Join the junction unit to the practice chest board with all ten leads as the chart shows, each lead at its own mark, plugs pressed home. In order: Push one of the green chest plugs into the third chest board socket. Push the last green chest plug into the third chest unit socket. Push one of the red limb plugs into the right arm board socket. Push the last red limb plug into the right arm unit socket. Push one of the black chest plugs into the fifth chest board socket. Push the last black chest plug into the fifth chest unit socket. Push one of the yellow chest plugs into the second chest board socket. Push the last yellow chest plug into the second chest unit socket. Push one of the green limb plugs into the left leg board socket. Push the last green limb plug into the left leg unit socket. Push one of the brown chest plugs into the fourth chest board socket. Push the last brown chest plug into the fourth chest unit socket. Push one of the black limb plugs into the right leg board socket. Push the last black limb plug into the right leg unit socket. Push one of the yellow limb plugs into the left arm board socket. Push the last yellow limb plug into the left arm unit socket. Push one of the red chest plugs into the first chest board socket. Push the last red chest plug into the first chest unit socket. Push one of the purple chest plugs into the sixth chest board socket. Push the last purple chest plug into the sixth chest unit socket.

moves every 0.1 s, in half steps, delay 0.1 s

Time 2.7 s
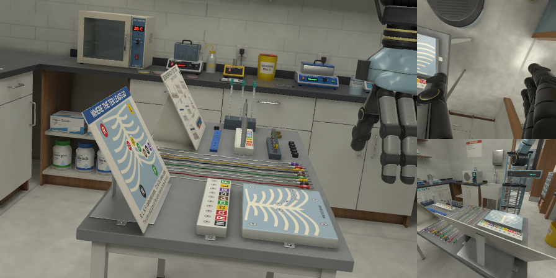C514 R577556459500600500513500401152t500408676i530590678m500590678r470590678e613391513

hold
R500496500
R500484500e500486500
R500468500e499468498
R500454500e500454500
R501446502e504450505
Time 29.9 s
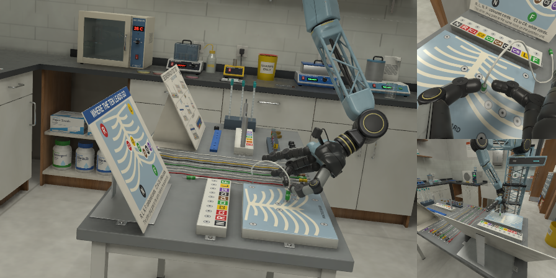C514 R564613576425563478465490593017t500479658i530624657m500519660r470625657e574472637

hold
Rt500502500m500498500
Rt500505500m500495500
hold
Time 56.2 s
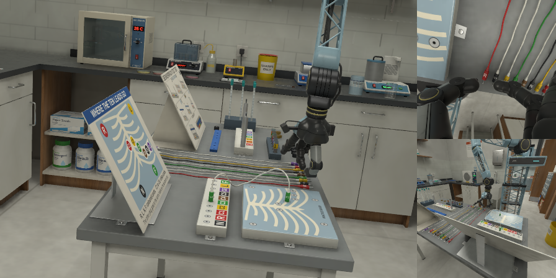C514 R585615625499599512481488597025t500475657i530625657m500523660r470622659e605442663

R498538501500502500500
R498548501
R498546501
R500536500
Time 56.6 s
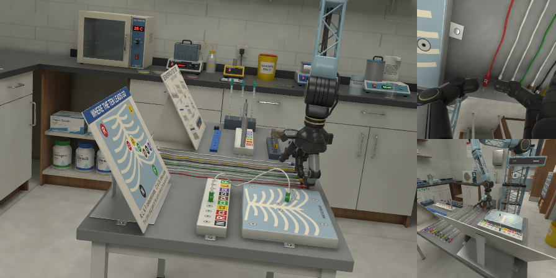C514 R585623625499599512482488598025t500475657i530625657m500523660r470622659e604448664

R500524500e504528505
R499518498e508524507
R499510496e501514502
R499504491e496506498
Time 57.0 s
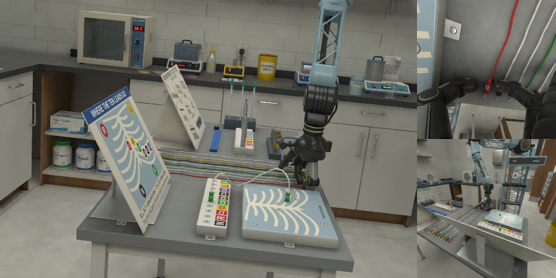C514 R584628625499599512482488598025t500475657i530625657m500523660r470622659e604455664

R499502488t500500501m500499500e497502500
R499500488e500508500
Rt500500502e500504500
R500502500t500499502
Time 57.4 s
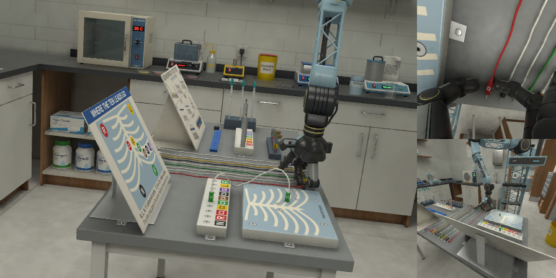C514 R584628623499599512482488598023t500476657i530625657m500522660r470622659e604456664

R500504507
R501504512
hold
Rt500498502
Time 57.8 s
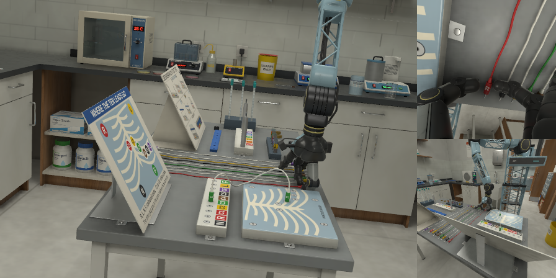C514 R584628624499599512482488598023t500476657i530625657m500522660r470622659e604455664

hold
hold
R500504507t500502501m500496500r500502498
R501504509t500504501m500495500
R501504512m500495500
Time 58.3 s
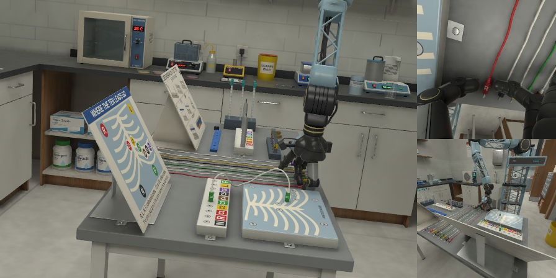C514 R584628624499599512482488598020t500477657i530625657m500520660r470622660e604455664

R500504510t500503501m500495500r500503497
Rt500503501m500495500
R501504504m500495500
Rt500503500m500495500
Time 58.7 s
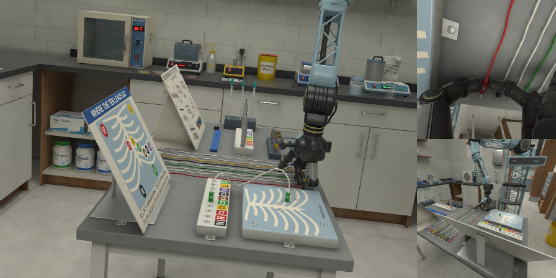C514 R584628625499599512482488598010t500481657i530625657m500514660r470621660e604455664

Rt500503501m500495500
Rt500501499i500499501m500496497r500503497
Ri500497502m500496497r500502498
Rt500503499i500497503m500494497r500501499
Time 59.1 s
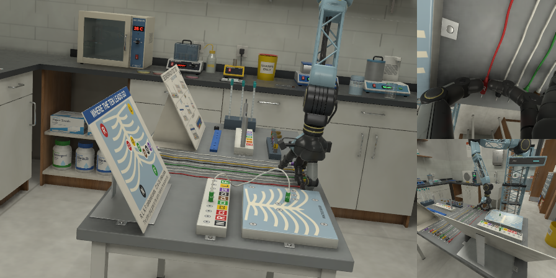C514 R585628626499599512482488598006t500483657i530625657m500512660r470620661e604455665

R500502500i500497502r500501499
R500498500i500496504m500496499
R500492500
R500482500
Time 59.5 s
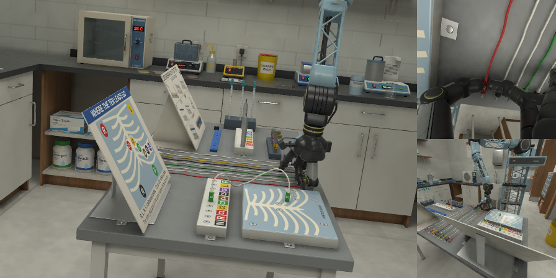C514 R585628626499599512482488598005t500483657i530620661m500511660r470618663e604455665

R500472500t500503499i500499500m500495498r500502498
R500458500m500494497e503458498
R500446500t500504498i500499501m500493497r500502498e505444496
R500448500t500505497i500497503m500492496r500502498e502448493
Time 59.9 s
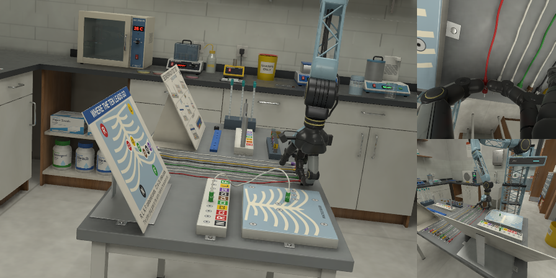C514 R585621626499599512482488598004t500483658i530618662m500510660r470616664e605449664

R500460500i500495504e504460495
R500480500t500506497i500499500m500490495e499476496
Re498492497
Rt500507496i500499501m500489494r500504497
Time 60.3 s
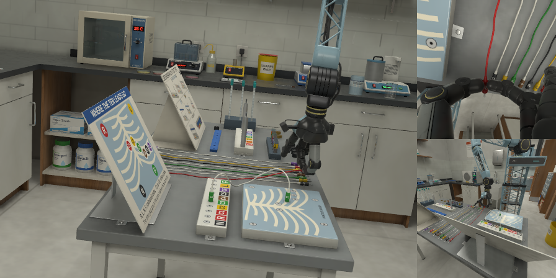C514 R585615626499599512482488598003t500483658i530615665m500510660r470613666e605441663

Rt500508496i500496503m500488493
hold
Rt500509495m500487492r500501499e489494491
Ri500497502m500486492e471486477
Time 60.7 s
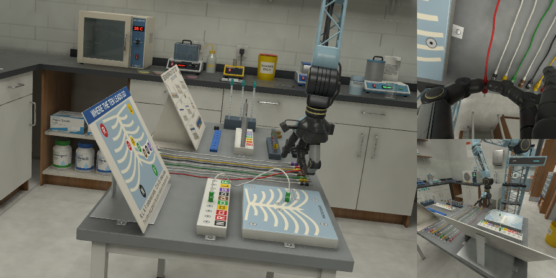C514 R585615626499599512482488598003t500484658i530612667m500510660r470616665e605441663

Rt500510495i500497502m500485491e452476461
R499498498e448476456
R500500497t500510494i500497502m500483490r500502498e451482457
Re454484457
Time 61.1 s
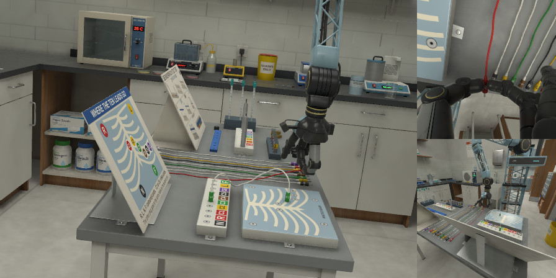C514 R584615626499599512482488598003t500484658i530609669m500510661r470612667e598437657

Rt500511493i500497501m500482488r500502498e453482455
Re454484454
R500500497499500498500t500512492i500498501m500481487r500504497e458488456
Re461490457
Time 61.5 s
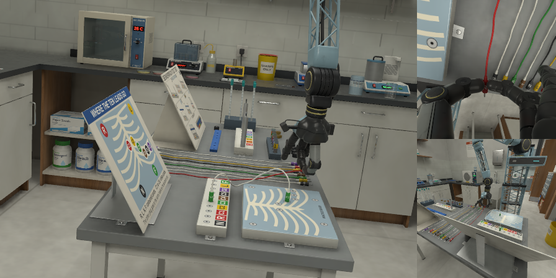C514 R585615626499599512483488598003t500484658i530605671m500510661r470609670e589434649

Rt500513492i500498502m500479486r500504497e461488457
Re465492459
Rt500514491i500497502m500478485r500503498e467492462
Re470496462
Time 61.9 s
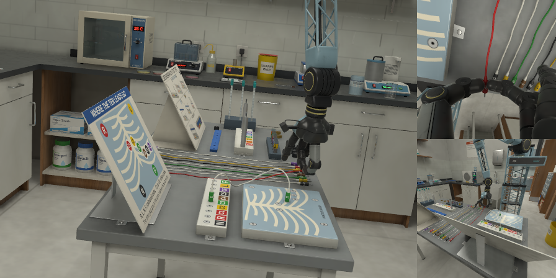C514 R584615626499599512482488598003t500484658i530604672m500510661r470608670e582432641

Rm500477484r500502498e470496462
R500500497e471496464
Rt500515490i500498501m500476483e474498464
Rt500516490m500475482r500502498e475498466
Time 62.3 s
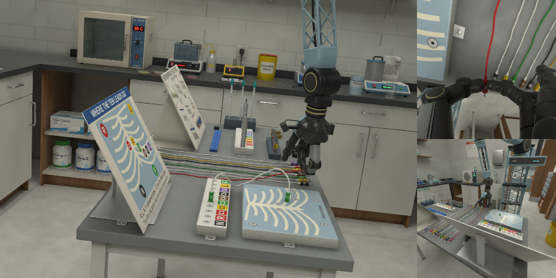C514 R584614626499599512482488598003t500484658i530602673m500510661r470606671e576431634

R502502499e475500466
Rt500517489i500497501m500474481r500504497e476498468
Re477504465
Ri500497501m500473480r500505497e479500468
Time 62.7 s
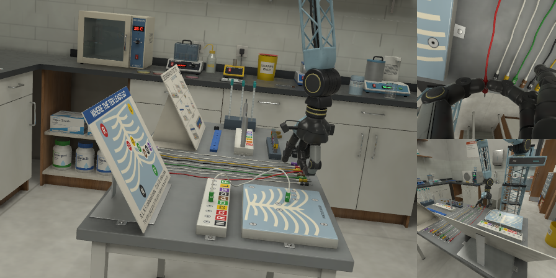C514 R585615626499599512483488598003t500484658i530599674m500510661r470603673e571431628

Ri500496501e479500468
Re482498471
Re480504465
Re482502469
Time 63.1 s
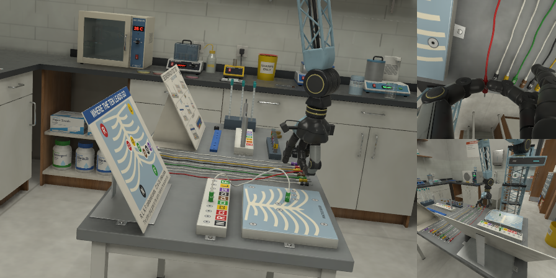C514 R584615626499599512483488598003t500484658i530595676m500510661r470608670e568431622

Re482502469
Re483504470
Re482504469
R502500499e483504470
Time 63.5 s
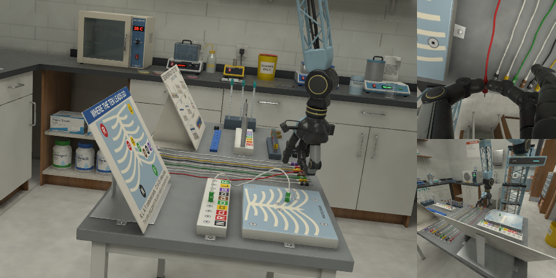C514 R584615626499599512483488598003t500484658i530594676m500510661r470608670e564432616

Re482506466
Re482506466
Re484504467
Re485504469
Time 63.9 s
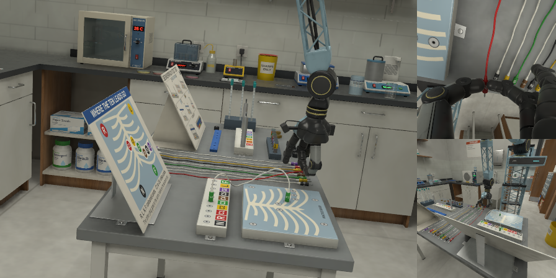C514 R585615626499599512483488598003t500484658i530594676m500510661r470608670e561433610

Re484508465
R500500500e484508465
Re483510460
Re483510460
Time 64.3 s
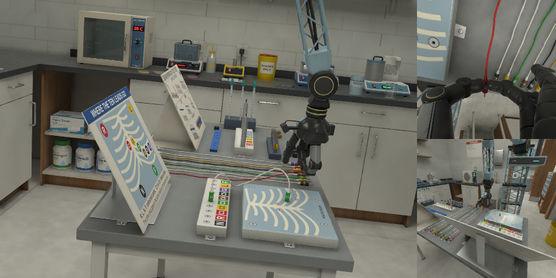C514 R584615626499599512483488598003t500484658i530594676m500510661r470608670e558434604

Re485512462
Re484510462
R502502499e483514456
Re483516453
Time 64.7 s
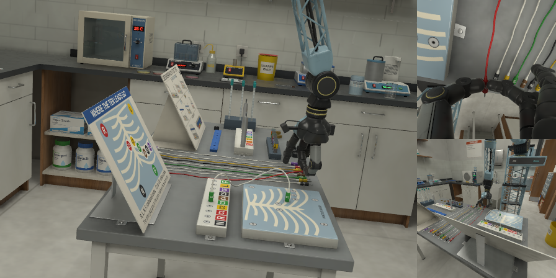C514 R584615626499599512483488598003t500484658i530594676m500510661r470608670e555436596

Re483518450
R500496500500498500500e487514455
R502490499500490503500e491506467
R504478499500480507500e496496478
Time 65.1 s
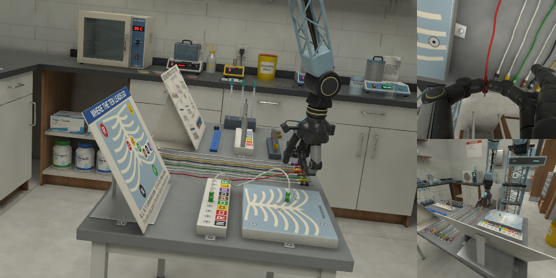C514 R584614626498599512481488598003t500484658i530594676m500510661r470608670e552439588

R507462500497468512500e499490481
R508446501493454518500e500490483
R511426502486438525500e505478506
R511412502482428530500e516466543
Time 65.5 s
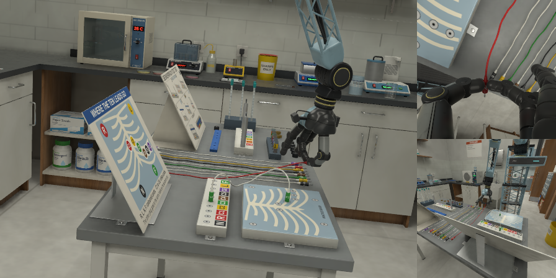C514 R585606626487599507458488590002t500484658i530594676m500510661r470608670e551437583

R510404503475426530500e532448581
R506404501470428530500e541444597
R504412492462436530500e547454605
R500422480454446531500e549474608
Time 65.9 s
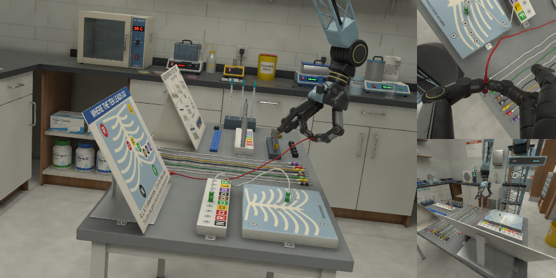C514 R586587624470593479421489561002t500485658i530595676m500510661r470608670e556428594

R488442464452470530500e542492598
R470480438463512524500e527508567
R451514409476550518500e510522537
R443530395483564515500e500536520
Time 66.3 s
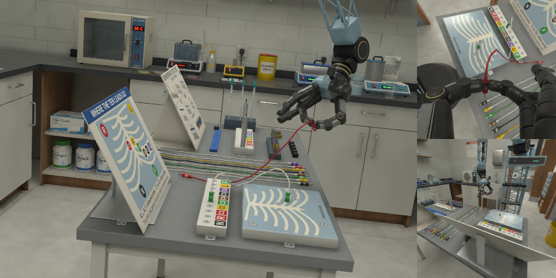C514 R582578614457578454418488556002t500485658i530595676m500510661r470608670e563425610

R443528398486564515500e491542511
R446528403488560514500e488556504
R448526404489558515500e480560497
R446524403492554516500
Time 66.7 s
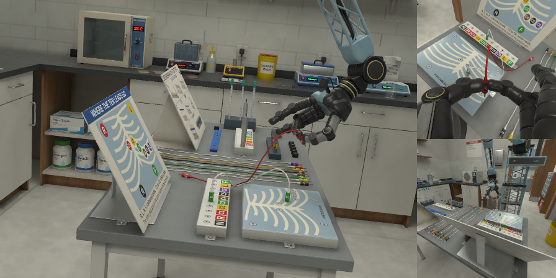C514 R570584595434569471450489586002t500485658i530595676m500510661r470608670e562433612

R446522403495552516500
R446522403496552518500
R446524403497552517500
R444524400497552517500
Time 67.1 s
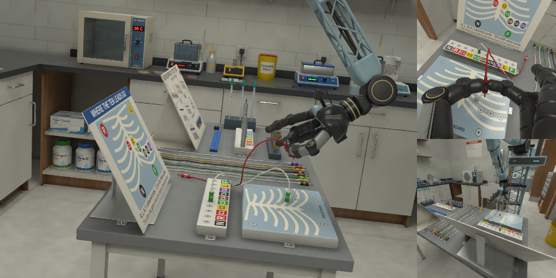C514 R559588576420560495484488598002t500485658i530595676m500510661r470608670e557447608

R443524398500552517500e479610451
R438528392500554517500e481620437
R432532384503556518500
R432538384505552516500
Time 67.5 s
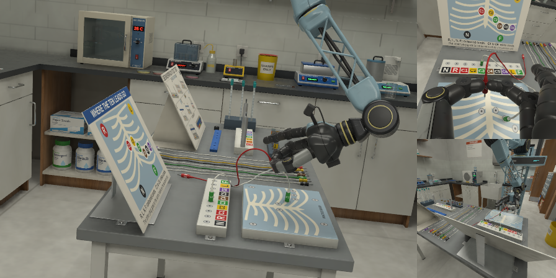C514 R547593557417551524521488597002t500485658i530595676m500510661r470608670e553468599

R438536392505546514500
R451536412503536510500e494574400
R462532431503526508500e489532389
R473524453501516504500e489504404
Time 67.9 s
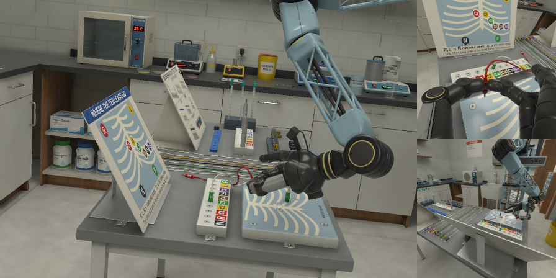C514 R536600538425543550550487586002t500485658i530595676m500510661r470608670e551489581

R482516469500510503500e494500435
R492508486e498498470
Re499498488
hold
